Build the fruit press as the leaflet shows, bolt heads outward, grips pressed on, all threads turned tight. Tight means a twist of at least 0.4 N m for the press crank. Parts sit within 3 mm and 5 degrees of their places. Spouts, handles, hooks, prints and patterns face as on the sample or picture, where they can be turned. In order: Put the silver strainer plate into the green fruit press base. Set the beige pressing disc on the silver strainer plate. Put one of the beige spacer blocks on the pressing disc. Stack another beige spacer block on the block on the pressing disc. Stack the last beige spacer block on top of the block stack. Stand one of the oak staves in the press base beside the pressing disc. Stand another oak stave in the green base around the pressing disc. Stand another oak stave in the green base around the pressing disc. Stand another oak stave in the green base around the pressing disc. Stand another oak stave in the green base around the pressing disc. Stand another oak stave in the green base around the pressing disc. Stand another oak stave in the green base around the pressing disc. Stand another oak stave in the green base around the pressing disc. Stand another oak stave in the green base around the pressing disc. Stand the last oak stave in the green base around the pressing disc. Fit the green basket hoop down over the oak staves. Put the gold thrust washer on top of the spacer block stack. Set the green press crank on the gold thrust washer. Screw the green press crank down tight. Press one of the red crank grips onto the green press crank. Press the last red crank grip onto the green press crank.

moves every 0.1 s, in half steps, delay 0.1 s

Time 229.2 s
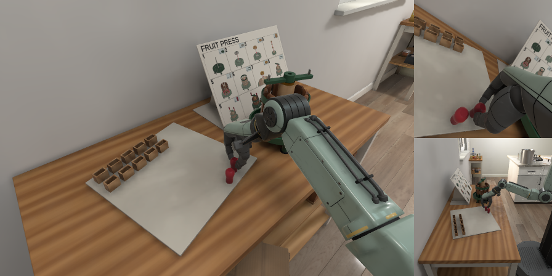C538 R518618375498600503458496591008t519536648i521575650m508551586r487549576e568575269

R502474502m500500496r500500497
R519454512500502500500m500500496r500501497
R538434525500504500500
R552422534500504500500m500500497r500501497
R559420539500506498500
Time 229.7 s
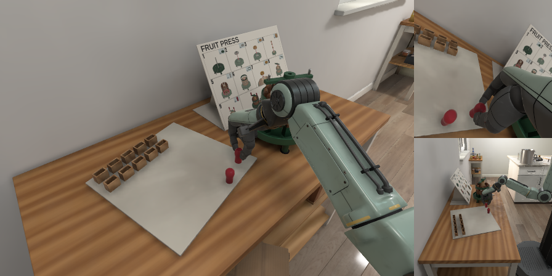C538 R523608377498600504459496591008t519536648i521576650m508552579r487550571e568575271

R562418542500508498500m500501498r500501497
R562420542498508498500
R562420544498510498500
R565422546500510498500m500502499r500501499
R565424548500510498500
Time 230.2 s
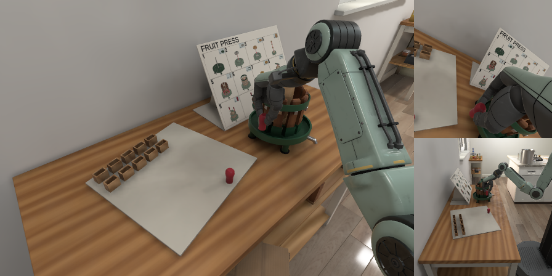C538 R540586388498600503466496594009t519537648i521576650m508553577r487551568e567572286

R566426550500510498500
R566428552500510498500
R566432554500510498500
R566438560500510498500
R567444568500508500500
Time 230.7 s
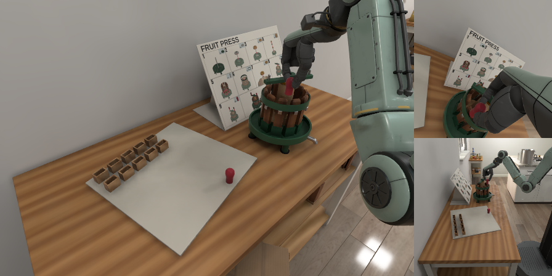C538 R558566402500600503475497597009t519537648i521576650m508554576r486552567e571565307

R566458572502508500500
R562474573502508500500
R551494567500506500500
R539508557502504500500
R521510532
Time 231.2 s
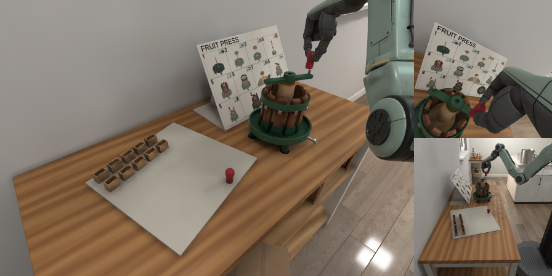C538 R575556421499600502482498598009t519537648i521576650m508554576r486552567e578554325

R504504509
hold
hold
hold
hold
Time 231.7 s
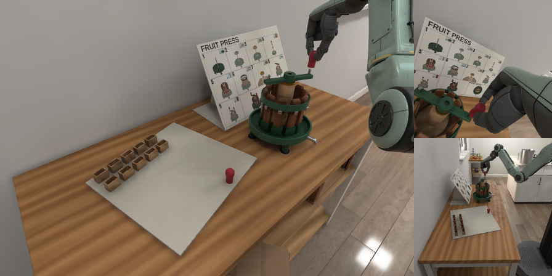C538 R578557426500600504482496598009t519537648i521576650m508554576r486552567e579552326

R500504500
R500508500502500502500
R500510498t503517495
R500508498
R500512500
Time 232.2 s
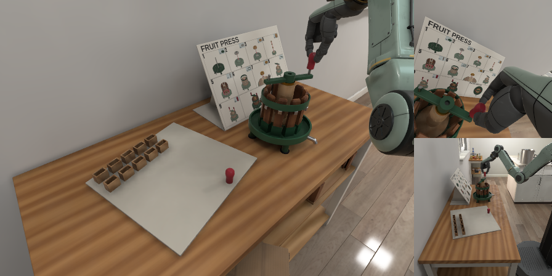C538 R578559426499600505482495598009t519537648i521576650m508554576r486552567e579553325

R500518500
R500520500
R500518500
R500510500
hold
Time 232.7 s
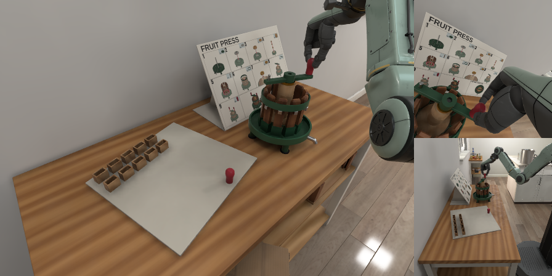C538 R578563426499600505483495598009t520537648i521576650m508554576r486552567e579555323

hold
R498510500t504521493i503480493r500500501
R498520500t505533487i505469487m500499501
R500534500t506537485i507466485
R498546500i505465484m500499500
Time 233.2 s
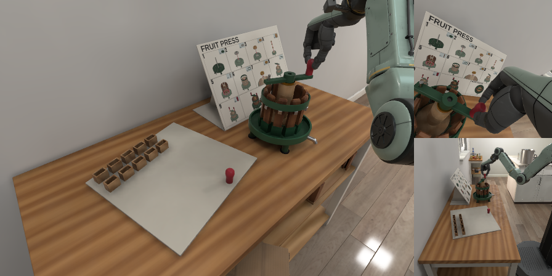C538 R578564425499600506483494598008t521538648i525575650m508554576r486552568e579555322

R496548503t503535485m500500499
hold
hold
R503522504
R501500504
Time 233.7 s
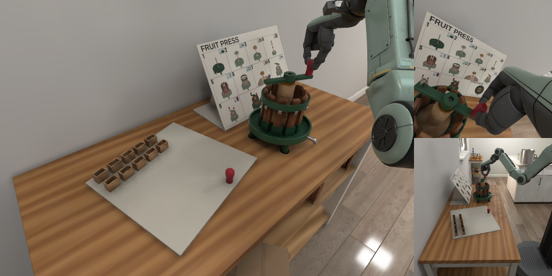C538 R578564425499600506482494598007t518538647i521575649m509554576r486552568e579556322

R501498504
R502498502
R502498500
hold
Rt504528490i504473490
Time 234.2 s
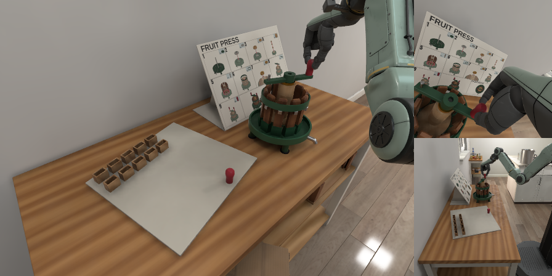C538 R578564425499600504482495598008t518537648i521575649m509554576r486552568e579555323

Rt501510498i501491498
R502496502t500499500i501500500
Ri500501500
hold
Rt500500499i500501499
Rt500498499i500502499
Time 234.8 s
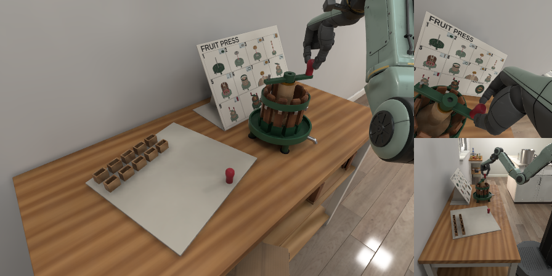C538 R578564426499600505482495598012t518534648i521577650m509554576r486552568e579555323

Rt500494500i499507500m500499504r500499503
Rt501493501i499508501m500498508r500499506
R500496498t501496501i499505501m500498509r500499506
R500490498m499500507r500499506
R500478500m499501506r500498505
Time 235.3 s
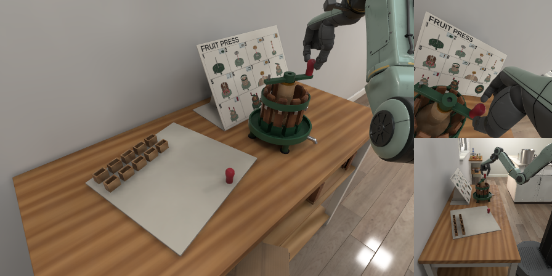C538 R578563426499600505483495598021t519528648i520584650m509552583r487551573e579555323

R500466500m500500503r500498505
R481472490m500500503
R453490469500498500500
R430510449500496500500m500501502
R421524435500496500500
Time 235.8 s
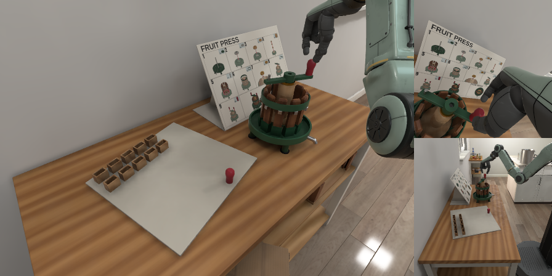C538 R573557423499600505482495598021t519528648i520585650m508552589r487548579e577555323

R424536428500496500500
R430546429500494500500
R435552432498494500500t501498501i500501500
R435558434498494500500
R435562434t500498500
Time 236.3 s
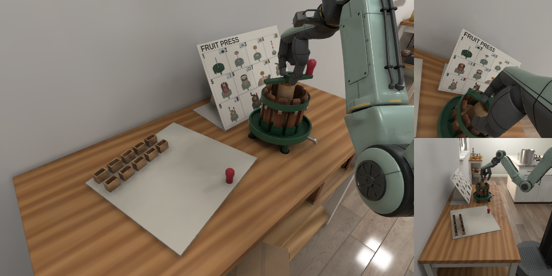C538 R553568404499600505478494597022t519528648i520585650m508552590r487548579e568566305

R437566435498496500500
R440566437498494500500
R440568437
R442570439498496500500
R442570439
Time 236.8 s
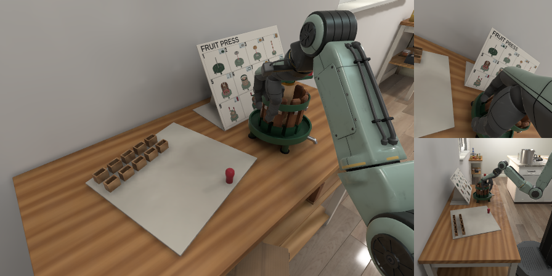C538 R536586386499600505474495596024t519526649i520585650m508553590r487548579e566573283

R440570439498496502500
R442570439
R445566440500498500500
R447562444500498500500
R458548458
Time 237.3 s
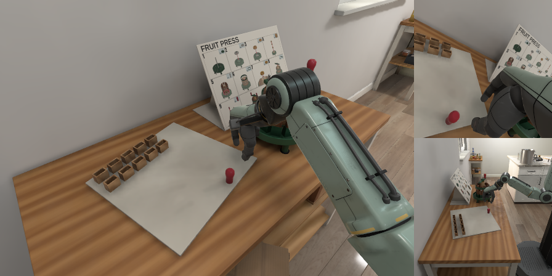C538 R520605369499600504471496596024t519526649i520585650m508553590r487548579e569575266

R481522479
R497504496
hold
hold
hold
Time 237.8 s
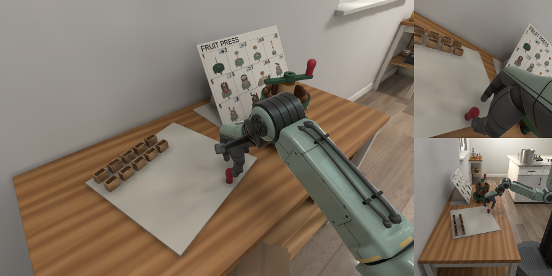C538 R514611364499600504471496596024t519526649i520585650m508553590r487548579e571575262

hold
R498498500
hold
hold
hold
